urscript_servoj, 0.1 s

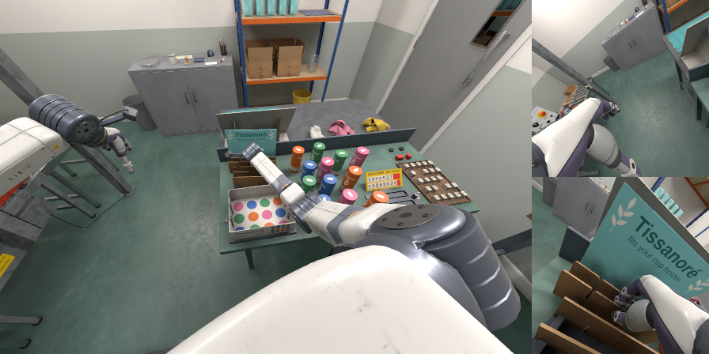R joints 34 12 -11 61 -11 -58 42, 709 -331 81, 11 -6 -99, 85 -51 12, 0, tips 15 40 124, 24 53 125, 7 53 125, -10 42 57, -22 42 51. L joints 87 28 -83 81 -124 74 -124, 692 108 350, 0 0 -100, -100 0 0, 96, tips 15 12 123, 21 -106 124, 4 -106 125, -13 -107 122, -28 -104 102. Torso joints 828. Base. Camera 116 -41 736, 55 -35 -76, -53 -85 0
servoj([0.5883, 0.2128, -0.1901, 1.0695, -0.1959, -1.0095, 0.7284]) # right
rq_move(255) # right
set_thumb([0.015, 0.040, 0.124]) # right
set_index([0.024, 0.053, 0.125]) # right
set_middle([0.007, 0.053, 0.125]) # right
set_ring([-0.010, 0.042, 0.057]) # right
set_little([-0.022, 0.042, 0.051]) # right
servoj([1.5187, 0.4826, -1.4412, 1.4148, -2.1583, 1.2849, -2.1637]) # left
rq_move(0) # left
set_thumb([0.015, 0.012, 0.123]) # left
set_index([0.021, -0.106, 0.124]) # left
set_middle([0.004, -0.106, 0.125]) # left
set_ring([-0.013, -0.107, 0.122]) # left
set_little([-0.028, -0.104, 0.102]) # left
set_torso([0.828])
set_base([0.000, 0.000, 0.0000])

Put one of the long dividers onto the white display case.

servoj([0.5924, 0.2212, -0.1820, 1.1440, -0.1770, -1.0822, 0.6985]) # right
set_thumb([0.017, 0.050, 0.120]) # right
set_index([0.023, 0.048, 0.124]) # right
set_middle([0.006, 0.048, 0.123]) # right
set_ring([-0.011, 0.042, 0.056]) # right
set_little([-0.021, 0.041, 0.052]) # right
servoj([1.5188, 0.4834, -1.4411, 1.4166, -2.1585, 1.2854, -2.1629]) # left
set_base([0.000, 0.000, -0.0003])
